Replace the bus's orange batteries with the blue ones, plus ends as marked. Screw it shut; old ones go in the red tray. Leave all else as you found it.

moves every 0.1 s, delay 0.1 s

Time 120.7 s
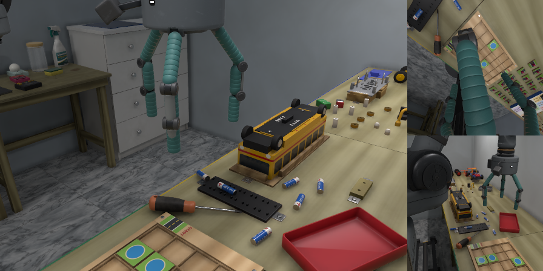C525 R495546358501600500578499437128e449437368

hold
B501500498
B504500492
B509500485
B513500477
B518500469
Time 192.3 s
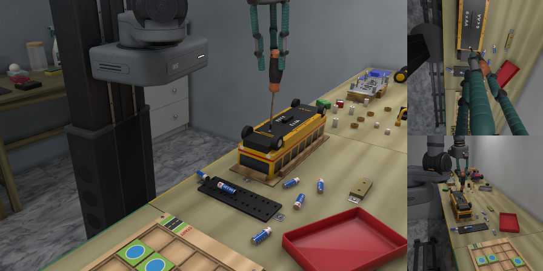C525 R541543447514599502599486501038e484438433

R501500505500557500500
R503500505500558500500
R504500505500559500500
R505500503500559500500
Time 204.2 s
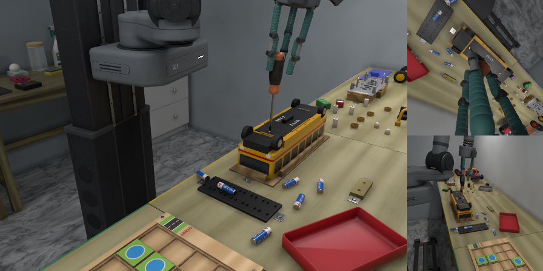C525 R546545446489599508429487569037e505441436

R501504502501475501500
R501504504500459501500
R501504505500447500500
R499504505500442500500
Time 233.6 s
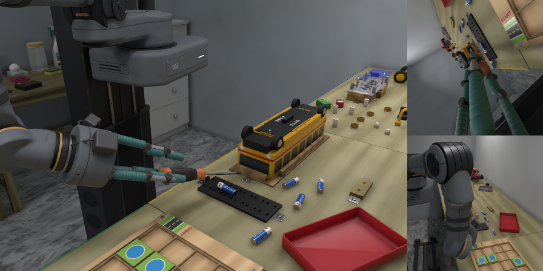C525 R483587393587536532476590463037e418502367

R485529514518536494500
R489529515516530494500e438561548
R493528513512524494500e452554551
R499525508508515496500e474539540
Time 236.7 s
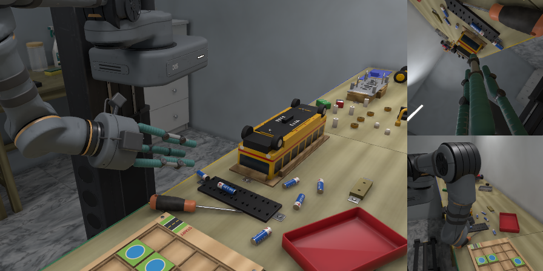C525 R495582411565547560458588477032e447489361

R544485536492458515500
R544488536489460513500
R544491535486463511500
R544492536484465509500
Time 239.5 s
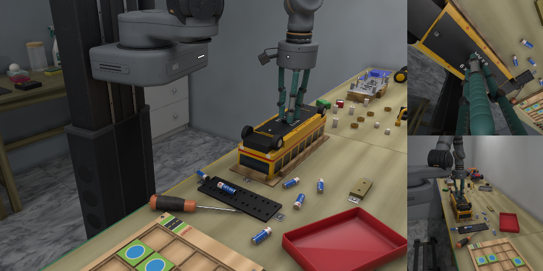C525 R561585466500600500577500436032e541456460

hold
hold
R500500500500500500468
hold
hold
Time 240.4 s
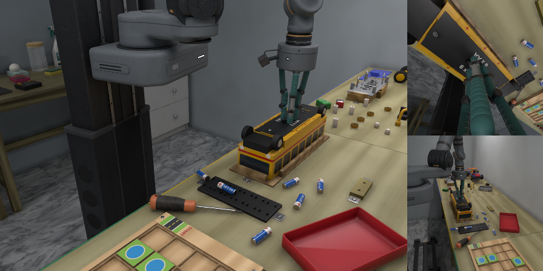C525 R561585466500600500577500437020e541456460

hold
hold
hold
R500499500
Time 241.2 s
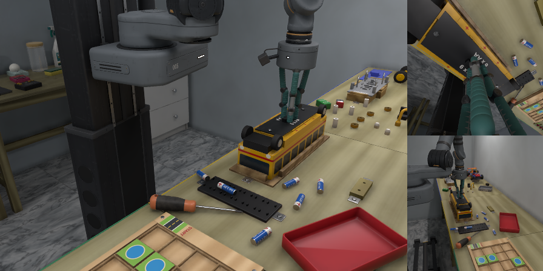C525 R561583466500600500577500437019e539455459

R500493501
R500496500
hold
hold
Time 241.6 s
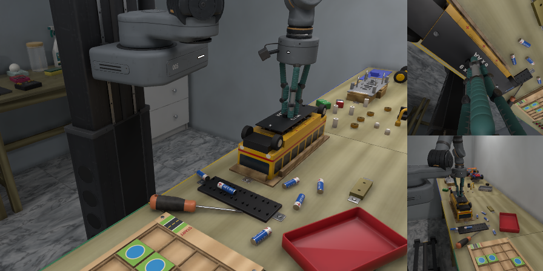C525 R561581466500600500577500437019e538454459

hold
R501494500
R504488499
R512483497
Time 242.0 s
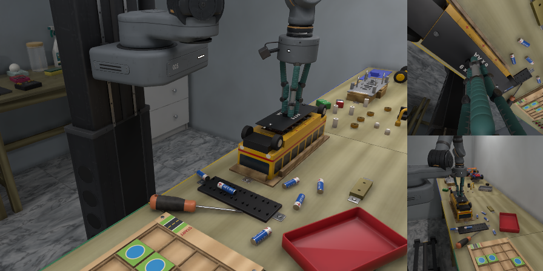C525 R561580466500600500577500436019e538453459

R521481494
R533486490
R543495487
R546508486
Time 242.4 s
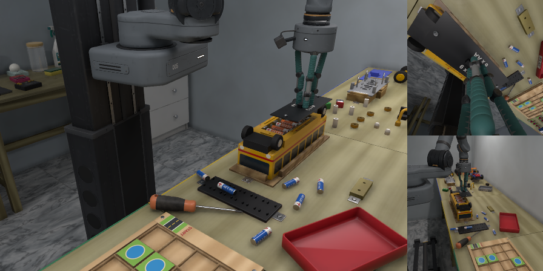C525 R574573462499600500577500437019e540453455

R545520487499500500500
R537532489
R527539492
R516543496
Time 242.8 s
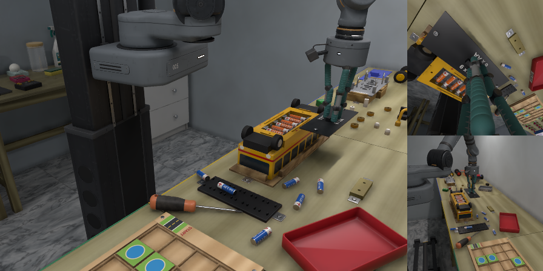C525 R590585457498600499577501437019e554466454

R507544498
R502541499
R500536500
R500527500
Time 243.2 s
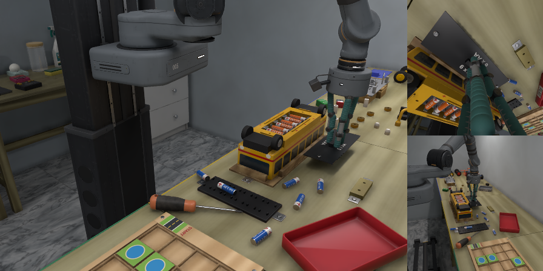C525 R592601456499600499577500437019e561476454

R499520500
R499514500
R500509500
R500504500
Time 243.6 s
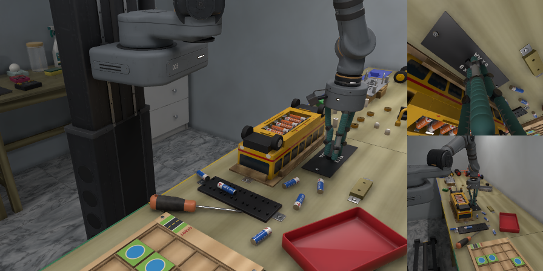C525 R592609456499600499577500436019e564484455

R500502500500499500512
R499502500
hold
hold
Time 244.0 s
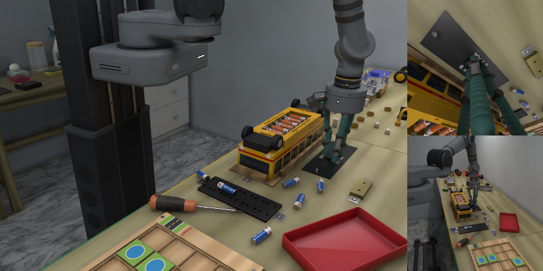C525 R592610456500600499578500437028e565485454

hold
hold
R500498500
R500493500
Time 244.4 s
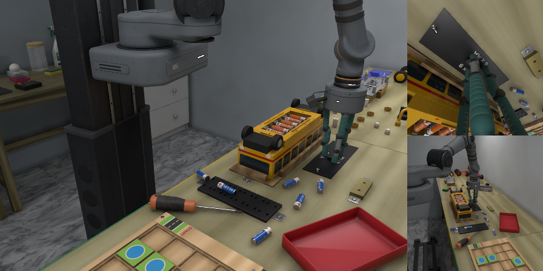C525 R592609456499600499578500437031e565484455

R500485500
R500476500
R500467500
R501460500
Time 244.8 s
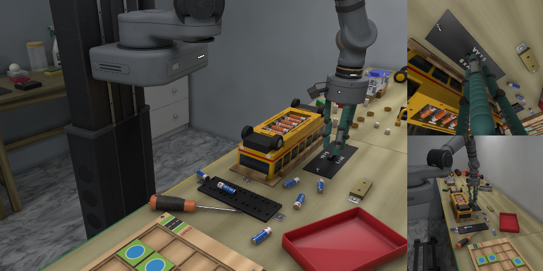C525 R592600456500600499578499437031e561477454

R500456500
R500456500
R500460500
R500465500
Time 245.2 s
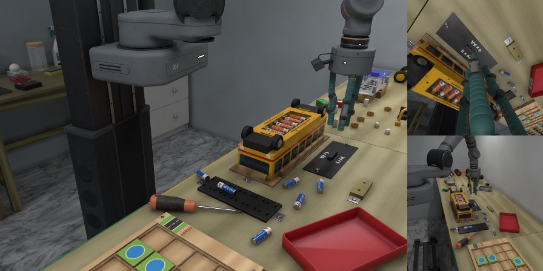C525 R592583456500600499578499437031e555467453

R500475501
R500485501
R500493501
hold
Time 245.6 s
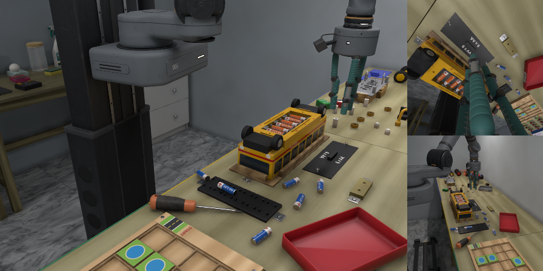C525 R592574456500600499578500437031e550460453

hold
hold
B500497503
B498488509
R500500499 B494475519
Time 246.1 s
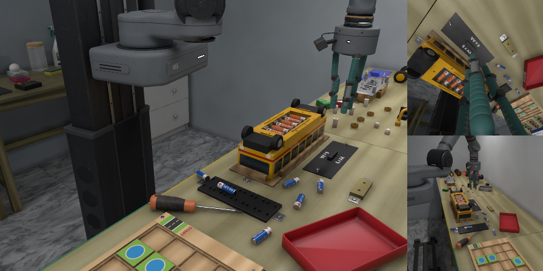C525 R592574457499600499578500438031e550460453

B491462529
B489451537
B486444543
B482441547
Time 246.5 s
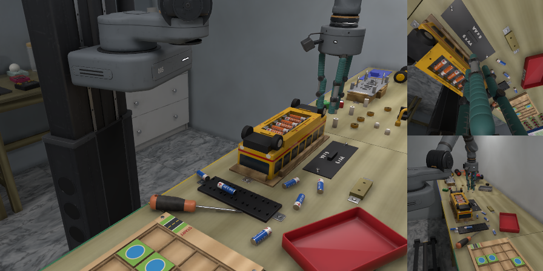C525 R582573456499600498583500445031e541460449

B480440548
B479443546
B478449542
B480458536
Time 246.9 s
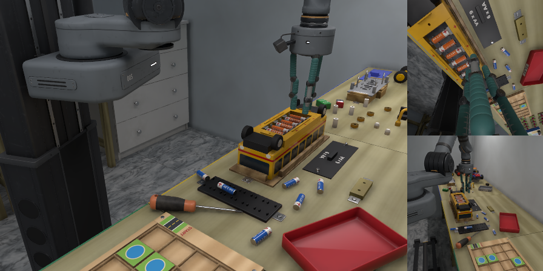C525 R562573455500600499591500458031e521460441

B484468528
B490479518
B496491508
hold
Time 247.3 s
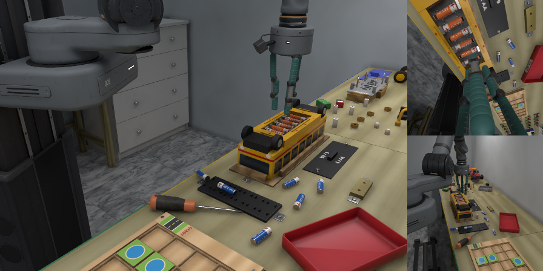C525 R553573454500600499593499464031e514460439

hold
hold
hold
hold
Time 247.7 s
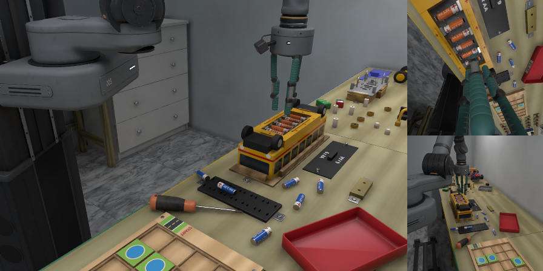C525 R554573455500600499593500464031e514460439

hold
hold
hold
hold
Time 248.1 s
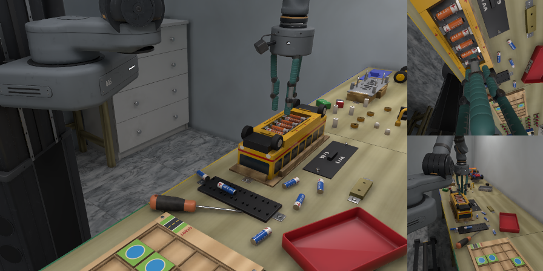C525 R554573455500600499593500464031e514460439

R500499500e498502499
Re496504498
Re495506498
Re495507498
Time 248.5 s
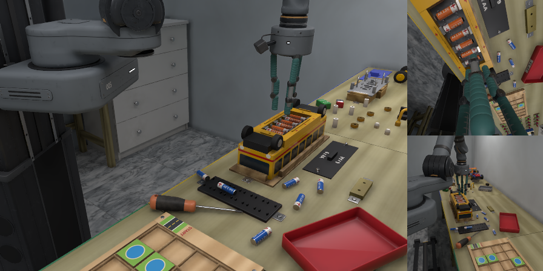C525 R554573455500600499593500464031e513462438

Re494508498
Re493509498
Re493511497
Re493512497
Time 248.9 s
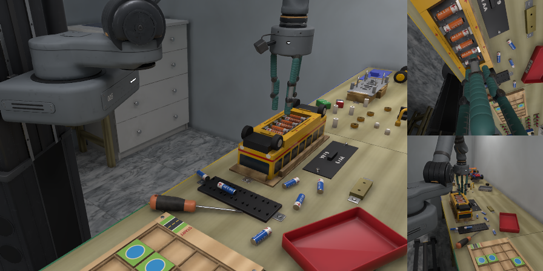C525 R554573455500600499593500464031e511464438

Re493513497
Re493513498
Re493514498
R501500500e493515498
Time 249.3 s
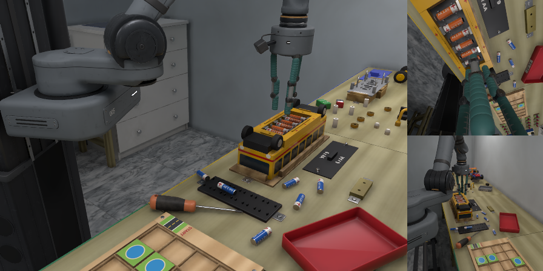C525 R554573455500600499593500464031e507471436

Re493516498
Re494516498
Re494516498
Re495516499
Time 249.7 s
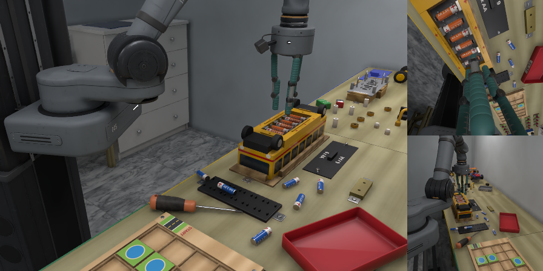C525 R554573455500600499593500464031e504476435

Re495516499
R500501501e496517499
Re496515500
Re497512500
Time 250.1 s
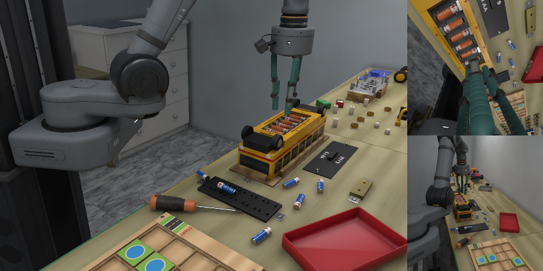C525 R554573455500600499593500464031e502483434

Re498510500
R500501500
Re500505500
hold
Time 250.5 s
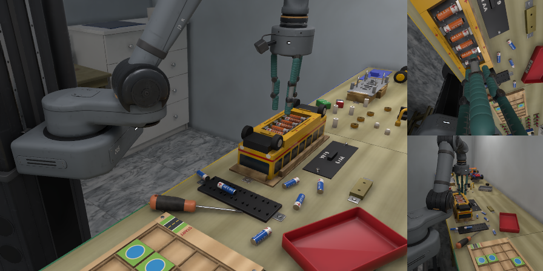C525 R554573455500600499593500464031e501488434

hold
hold
hold
R500500500501502500540
R500498500501505500540
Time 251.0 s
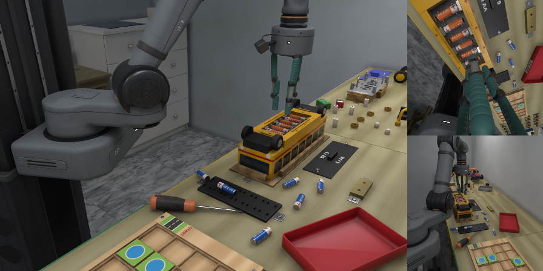C525 R554573455500600499593500463032e501488434

R501495500502511499540
R501494502504517499540
R501494503506524499540
R502495504508530499540
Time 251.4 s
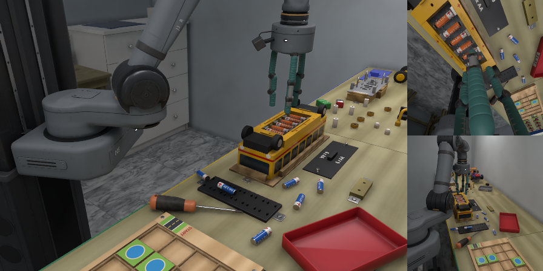C525 R554571456501600505581501442060e499487432

R502497506509535500540
R502499507510539501540
R503502507511542501540
R503505507511543502540
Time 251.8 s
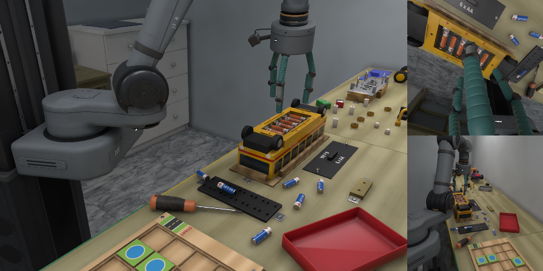C525 R555570458506599516544511411092e497485430

R502508507511543503532
R502512508511542503500
R502516506511540503500
R502519505510537503500
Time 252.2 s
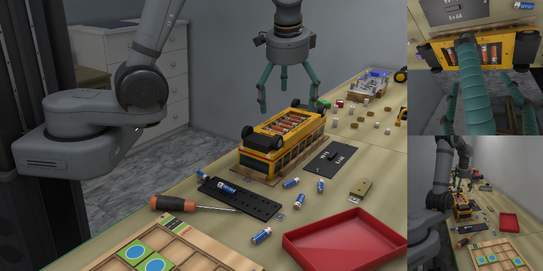C525 R556575461515596525483528405127e493483428

R501520504508530503500
R500519503507524503500
R500514501505516502500
R500509499502509500500
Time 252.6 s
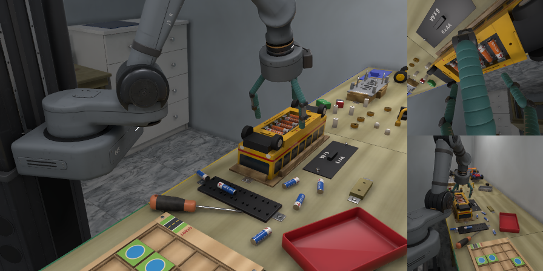C525 R557583463523593529443537426128e492483429

R500505500
R500502500500501500500
R500500500
hold
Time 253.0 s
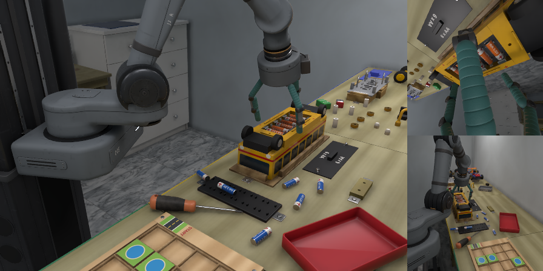C525 R557585463524593529441538429128e492483430

R500501501
R501507502500499500500
R501514502
R502522502
